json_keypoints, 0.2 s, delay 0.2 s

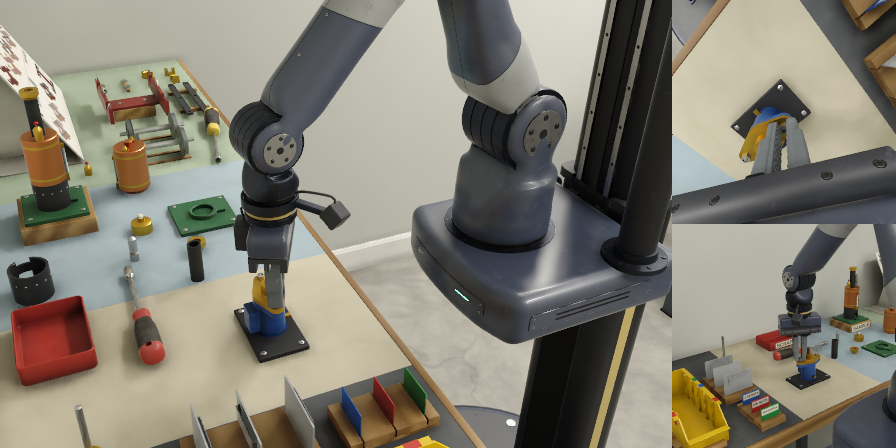R 430 32 947, -1 0 -100, 43 90 -1, 9. Base. Camera 667 758 1519, -35 -78 -52, -91 40 0
{"arm": {"points": [431.1, 32.4, 1066.6, 423.7, 19.1, 946.7, 436.3, 45.4, 946.5]}, "base": [0.0, 0.0, 0.000]}

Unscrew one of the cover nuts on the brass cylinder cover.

{"arm": {"points": [431.3, 32.3, 1066.4, 428.8, 9.6, 946.6, 431.6, 53.7, 946.3]}, "base": [-0.1, 0.0, 0.000]}
